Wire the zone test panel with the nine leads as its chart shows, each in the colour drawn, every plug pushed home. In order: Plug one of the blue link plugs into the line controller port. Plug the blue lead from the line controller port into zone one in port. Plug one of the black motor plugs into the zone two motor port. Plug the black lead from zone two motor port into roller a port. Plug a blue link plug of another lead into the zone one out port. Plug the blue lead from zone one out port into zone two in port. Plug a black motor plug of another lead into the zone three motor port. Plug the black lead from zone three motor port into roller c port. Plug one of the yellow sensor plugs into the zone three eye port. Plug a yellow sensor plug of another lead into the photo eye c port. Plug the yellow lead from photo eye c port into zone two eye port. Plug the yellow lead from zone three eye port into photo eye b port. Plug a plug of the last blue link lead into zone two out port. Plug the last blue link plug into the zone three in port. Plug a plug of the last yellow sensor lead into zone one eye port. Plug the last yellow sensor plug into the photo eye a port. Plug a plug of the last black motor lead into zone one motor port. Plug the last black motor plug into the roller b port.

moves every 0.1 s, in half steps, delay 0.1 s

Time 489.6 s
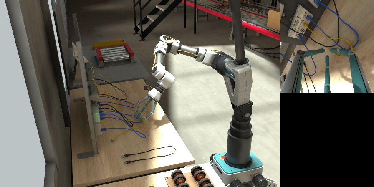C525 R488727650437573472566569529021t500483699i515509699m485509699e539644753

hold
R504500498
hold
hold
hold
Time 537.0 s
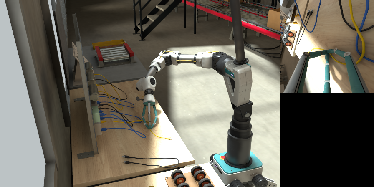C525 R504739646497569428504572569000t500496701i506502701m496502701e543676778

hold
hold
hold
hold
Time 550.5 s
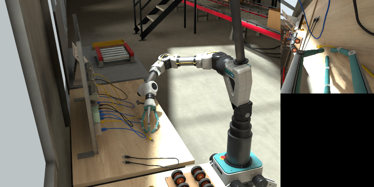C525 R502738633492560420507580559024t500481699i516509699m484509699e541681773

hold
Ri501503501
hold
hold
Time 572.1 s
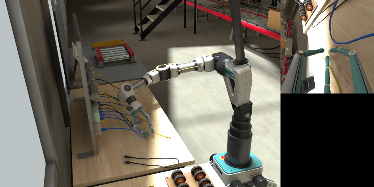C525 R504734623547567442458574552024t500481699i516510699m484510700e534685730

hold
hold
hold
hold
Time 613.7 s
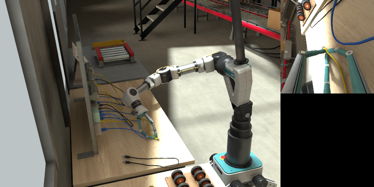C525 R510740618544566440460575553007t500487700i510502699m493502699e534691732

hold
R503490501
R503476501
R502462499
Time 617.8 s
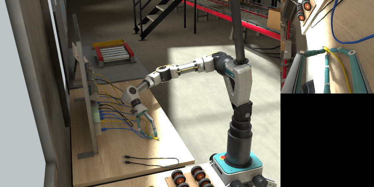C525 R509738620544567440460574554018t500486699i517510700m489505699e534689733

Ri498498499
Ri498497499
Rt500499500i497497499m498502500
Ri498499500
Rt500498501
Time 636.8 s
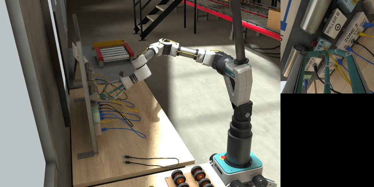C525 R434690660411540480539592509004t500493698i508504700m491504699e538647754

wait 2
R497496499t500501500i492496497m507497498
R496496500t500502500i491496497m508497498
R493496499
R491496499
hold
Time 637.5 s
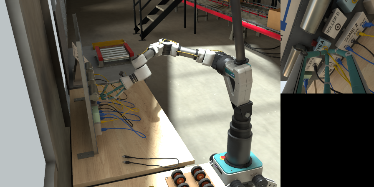C525 R434690660411540479539592509004t500494698i508504700m491504699e538647754

R491496499m508496497
hold
hold
Ri491494497
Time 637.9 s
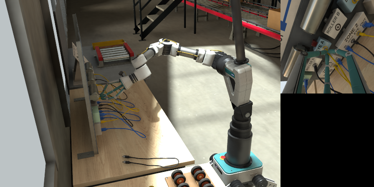C525 R434690660411540479539592509004t500494698i508505700m491505699e538648754

R491496499t500502499i490494496m510494497
R487492499
R484490498
R480490498
R482492499m510495497
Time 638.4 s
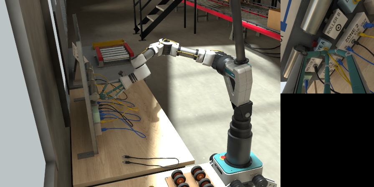C525 R433689659411540479539592509003t500495697i508504699m491505699e538647753

Rt500502499i489493495m511494496
Rm511492496
Ri488492496m511492496
hold
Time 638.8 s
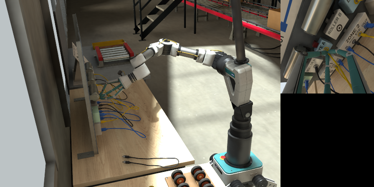C525 R433689659411541479539591509003t500496697i508506699m491506699e538648753

hold
R494496500i494496498m506496498
R500496500i500499500m501500500
R505496502t500499500i501500500m499500500
R513496501t500498500i502501500m498501500
R523488504t500497500i502501500m498501500
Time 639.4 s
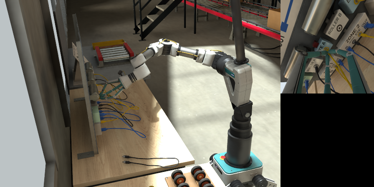C525 R433689660411540479539592509006t500495697i509506699m490506699e538647754

R535474505t500496500i503502500m498502500
R536448505t500492501i505503500m496502500
R537430496t500491502i505502500e514462507
R555430471t500493502m497501500
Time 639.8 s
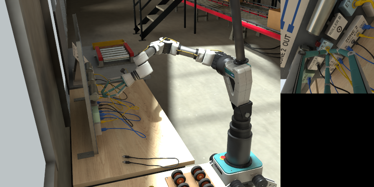C525 R438683660410540479539592509018t500487698i514509699m486509699e540644757

R581442445t500496502
R607464424t500498501
R613480417t500498500
R602490426t500499500
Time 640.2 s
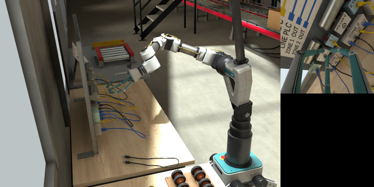C525 R453675650410540479538592509023t500482699i515509699m484509699e541637751

R583494438e501482454
R553494461e502484469
Re502490484
hold
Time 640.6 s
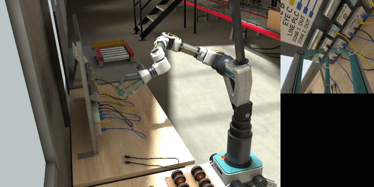C525 R463675643410539480538592509023t500482699i515509699m484509699e542634745

hold
hold
R502500499
B501503500
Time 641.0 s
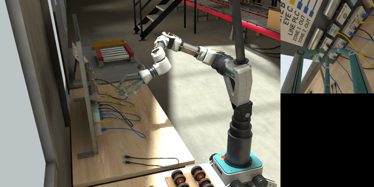C525 R463675643410540480539592509023t500482699i515509699m484509699e542634745

B504512500
B508526499
B511540499
B514551499
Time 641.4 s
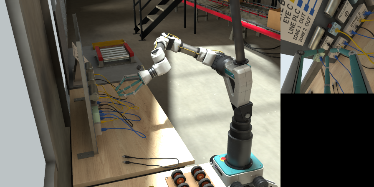C525 R462675635411540479539592508023t500482699i515509699m484509699e541634734

B517558499
B518561499
B518560499
B517556499
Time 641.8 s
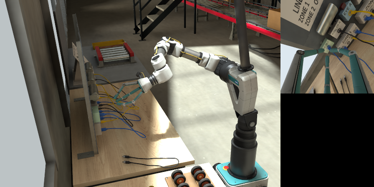C525 R462675606410540480539592509023t500482699i515509699m484509699e540634708

B515550499
B512540499
B509528500
B505515500
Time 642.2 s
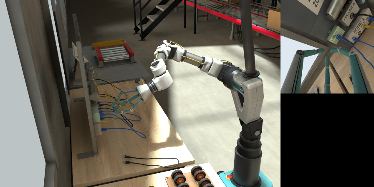C525 R460675588410540480539592509023t500482699i515509699m484509699e539634692

hold
hold
hold
hold
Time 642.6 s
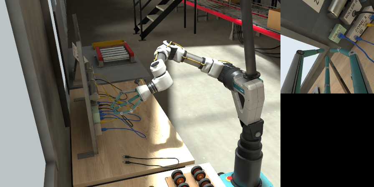C525 R460675590410540480539592508023t500482699i515509699m484509699e539634692

hold
hold
hold
hold
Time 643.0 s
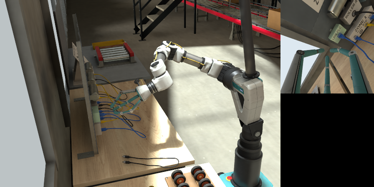C525 R460675589410540480539592509023t500482699i515509699m484509699e539634690

hold
R504500498
R510510494499504498500
R518528486500508496500
R531554475500518489500
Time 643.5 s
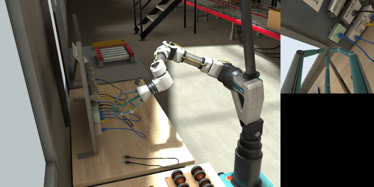C525 R461677588410540482540591508023t500482699i515509699m484509699e538634689

R543580463500524485500
R552596457499530481500
R557606455499532481500e489538394
R557608455499534481500
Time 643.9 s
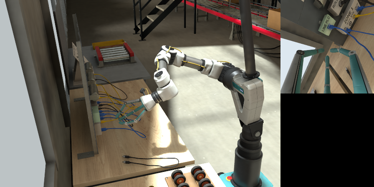C525 R468692583413549495549587501023t500482699i515509699m484509699e536639674

R557610455499534481500
R555610456498534479500
R555610456500534478500
R556608458500532478500
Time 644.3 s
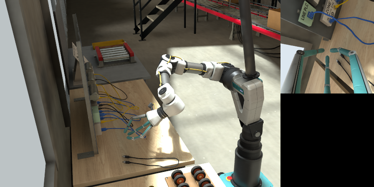C525 R477711577420559511558581489023t500482699i515509699m484509699e536648656

R552602459499530481500
R543584467498526486500
R531562476500520489500
R520534485
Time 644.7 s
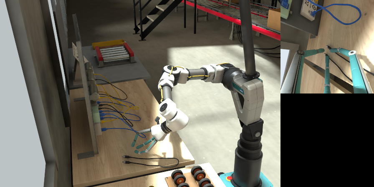C525 R485727572428566522563575480023t500482699i515509699m484509699e538658643

hold
hold
hold
hold
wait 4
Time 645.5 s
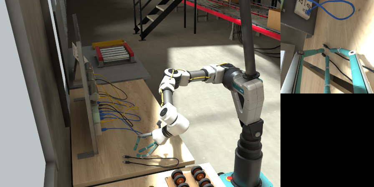C525 R486729571430567524563574479023t500482699i515509699m484509699e539660641

R485506506500496500500t500501500i499499500m501499500
R469516515500490500500t500504499i496497499m504497499
R453526522500486500500t500501500i500499500m501499500
R447530524500484500500t500504499i496498499m504498499
R458530519498488501500t500499501i501501501m499501501
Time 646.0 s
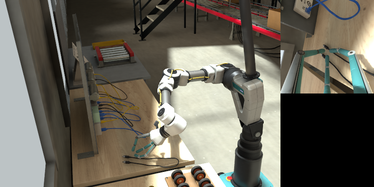C525 R481732573429567520565574482018t500484699i513508699m487508699e537661646

R472530511500492500500
R485530506
R494530500t500503500i498499500m502499500
R500522500t500506500i496498500m504497500
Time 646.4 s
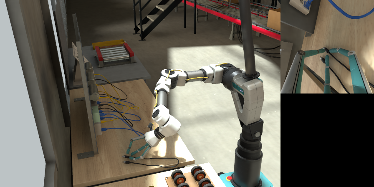C525 R476738575428567517565574485019t500484700i514508699m486508699e535664649

Ri496498500
R504506498t500505500i496499501m504499501
R503506497t500500499i496499501m504499501
Ri496499500m501501500
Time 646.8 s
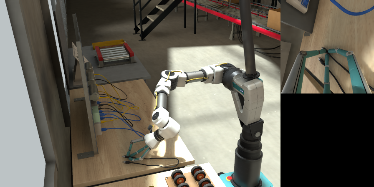C525 R476739575428567517565574485008t500488700i509504699m490504700e535665649

R504506498t500502499i499501499m502501499
Rt500508499i494499498m507499498
R504504498t500508498
Rt500507498
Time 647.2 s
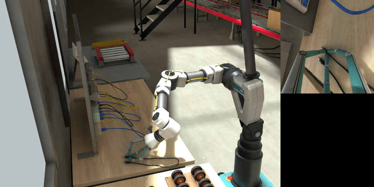C525 R476740575427567517565575485007t500488700i508502699m491502699e535665649

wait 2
R506484500
R512462502500500500500
R523438510500498506500
R536422520501496513500
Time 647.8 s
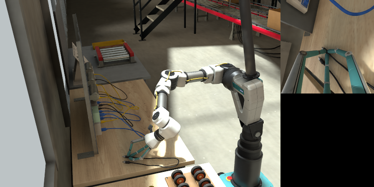C525 R476737576428567517565574485004t500492698i508503700m492503700e535663650

R548420532502494516500i494498498e500438537
R553424545504492516500t500501500
R556430563505486511500
R559436580502480506500
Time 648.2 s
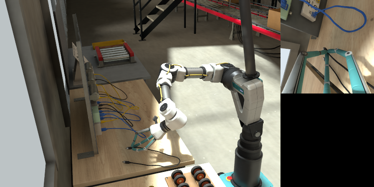C525 R483724581421560514559580488003t500493698i508503700m492503700e535652658

R558442595501474502500t500501500
R559444601500474500500
R552448606502472499500
R540454609502472499500i493498498e519464658
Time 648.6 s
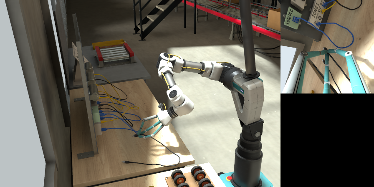C525 R492714596419559503558581497003t500494698i508503700m492503700e534643680

R518462614502474499500e528474670
R498470616500478500500
R475480612500480500500t500501500
R456490604502482499500
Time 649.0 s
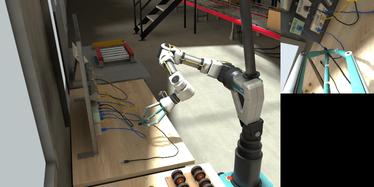C525 R494708614419559491558581506003t500494698i508503700m492503700e540641708

R439500594502484499500m507498498e552532638
R429506579502486499500e547534615
R422510558501490502500e533532581
R423514538499494503500t500502499e520528548
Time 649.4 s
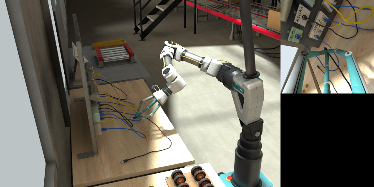C525 R484709629421559484558581512003t500494699i508503700m492503700e547645728

R423520518500498504500
R422520506
R426520498500500504500
R427522495
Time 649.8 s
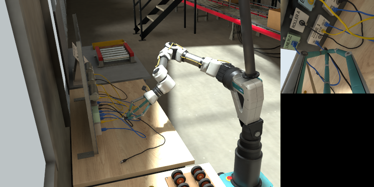C525 R471712632420558482556582512002t500494698i508503700m492503700e547649730

R429524495e484518483
R431522494499500503500
R439518493
R443516493
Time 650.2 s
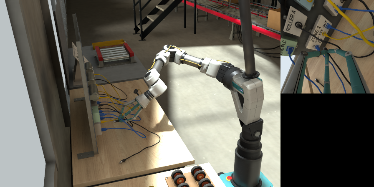C525 R459716632420557482555582512002t500494698i508503700m492503700e544652726

R447516491
R451516492
R467510494
hold
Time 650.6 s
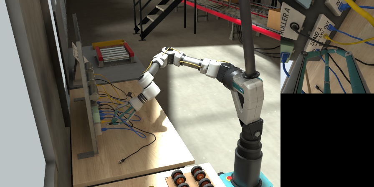C525 R449719631419556482555583512002t500494698i508503700m492503700e542654723

hold
hold
hold
hold
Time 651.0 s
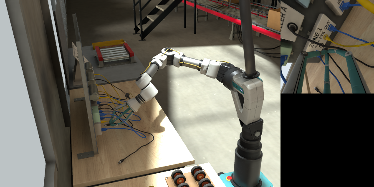C525 R448720630419556482555583512002t500494698i508503700m492503700e542655723

hold
hold
hold
hold
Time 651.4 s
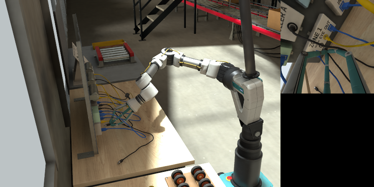C525 R448720630419556482555583512002t500494698i508503700m492503700e542655723

hold
R503496497
hold
hold
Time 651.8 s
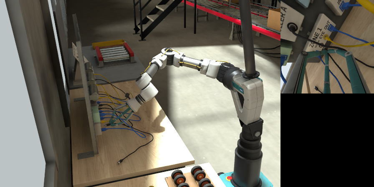C525 R448720630419556482555583512002t500494698i508503700m492503700e541655722

hold
hold
hold
hold
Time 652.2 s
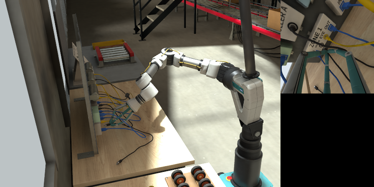C525 R448720630419556482555583512002t500494698i508503700m492503700e541655722

hold
R502496499
hold
hold
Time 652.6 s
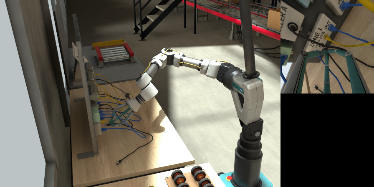C525 R448720630419556482555583512002t500494698i508503700m492503700e541655722

hold
hold
hold
hold
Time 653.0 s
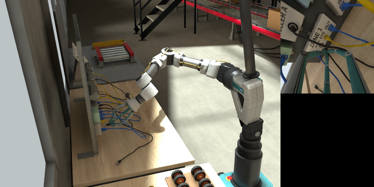C525 R448719630419556482555583512002t500494698i508503700m492503700e542655722

hold
hold
hold
hold
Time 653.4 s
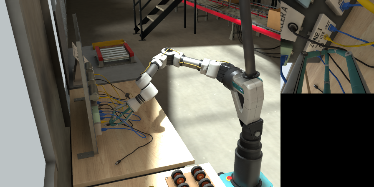C525 R448719630419556482555583512002t500494698i508503700m492503700e542655723

hold
hold
hold
hold
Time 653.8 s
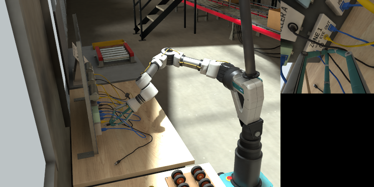C525 R448719630419556482555583512002t500494698i508503700m492503700e542655723

hold
hold
hold
hold
